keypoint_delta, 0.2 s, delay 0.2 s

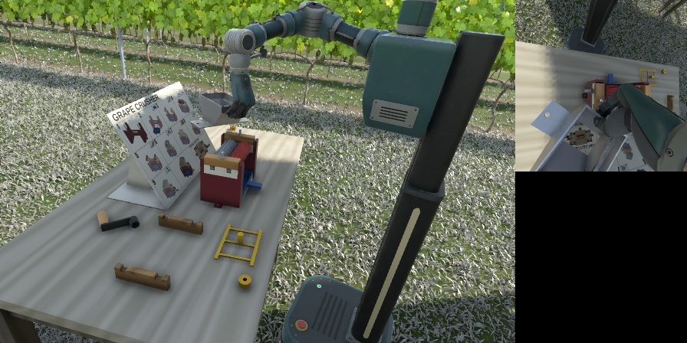R -45 326 990, -37 85 37, 58 53 -62, 0, tips 16 39 123, 21 52 126, 5 52 125, -12 52 121, -27 50 109. Base. Camera 1325, 4 48 88, 100 -8 0

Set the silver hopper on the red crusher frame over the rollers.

R513483466476500465482500473t502522491i499480491m500494497r501498499l500500500 B500500500
